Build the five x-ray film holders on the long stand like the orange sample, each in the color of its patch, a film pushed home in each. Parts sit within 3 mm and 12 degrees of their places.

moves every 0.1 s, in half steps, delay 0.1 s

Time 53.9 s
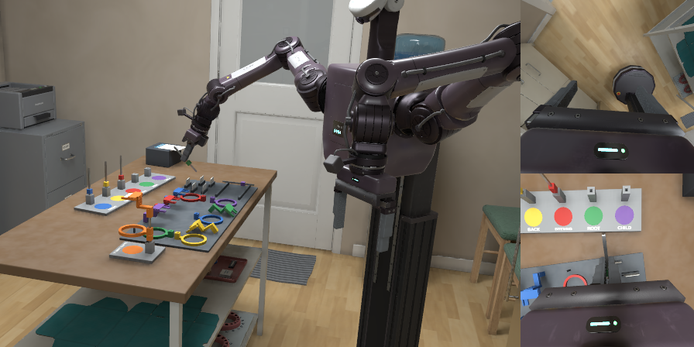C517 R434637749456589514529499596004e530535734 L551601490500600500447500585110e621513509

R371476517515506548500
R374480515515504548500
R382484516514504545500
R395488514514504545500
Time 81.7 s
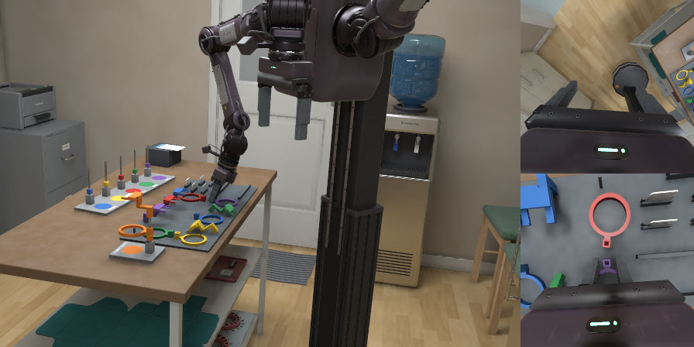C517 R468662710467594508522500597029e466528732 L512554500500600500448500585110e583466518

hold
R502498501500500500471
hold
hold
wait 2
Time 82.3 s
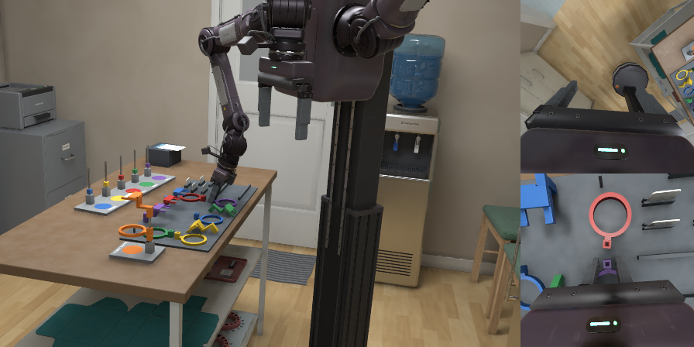C517 R467662710467594508522500597024e465528732 L512554500500600500448500585110e583466518

hold
hold
hold
R502472501
R501444503
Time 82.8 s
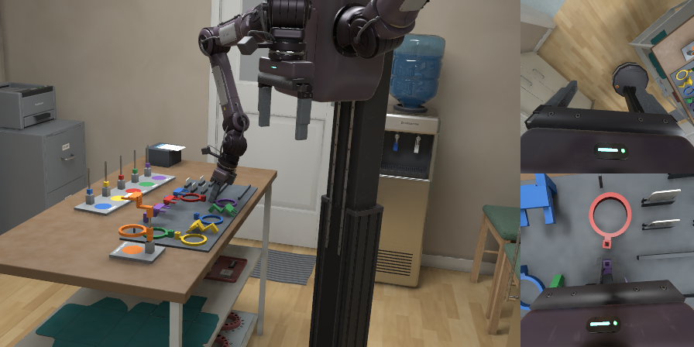C517 R468662710467594508522500597013e465528732 L512554500500600500448500585110e583466518

R486428516
R467422535499502502500
R445426555
R429434569500504500500
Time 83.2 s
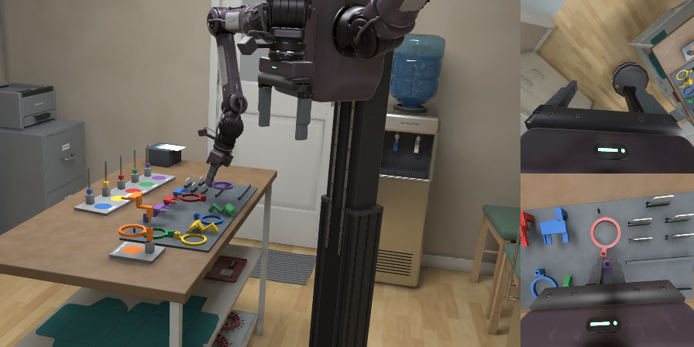C517 R462646715467594508523500597013e471512739 L512554500500600500448500585110e583466518

R423438575
R422440579500504500500
R419444580500504500500
R419448580500504500500
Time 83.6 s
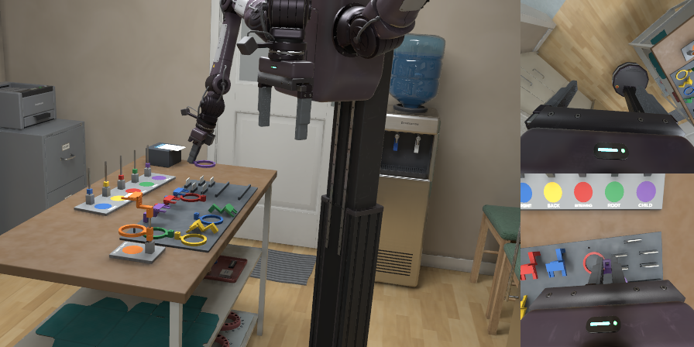C517 R444632732467594509526500597013e482495742 L512554500500600500448500585110e583466518

R417454581500506500500
R414462582e505506504
R413472584502504501500
R413482586502506501500
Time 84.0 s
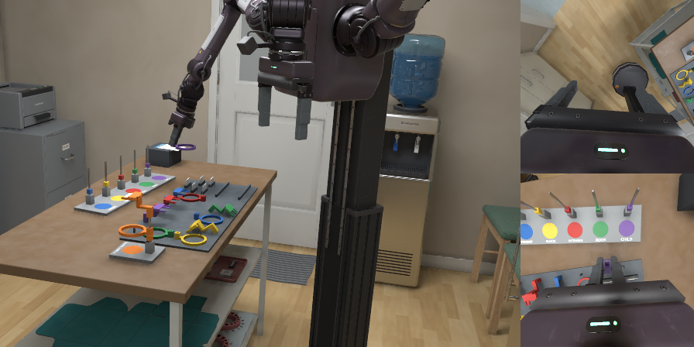C517 R425623751467594510529500596013e486491743 L512554500500600500448500585110e583466518

R413488586
R416490583499504502500
R428498572499504502500
R444508557502504501500
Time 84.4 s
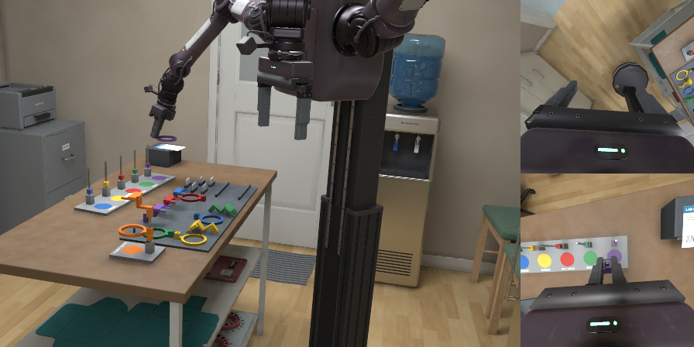C517 R406621769468594510533501594013e478499741 L512554500500600500448500585110e583466518

R467522533
R489532513
R501522504
R504506501
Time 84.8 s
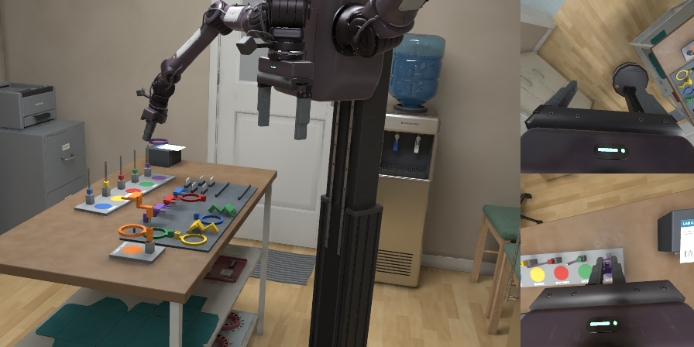C517 R399627775468594511534500594013e471509738 L512554500500600500448500585110e583466518

hold
hold
hold
hold
hold
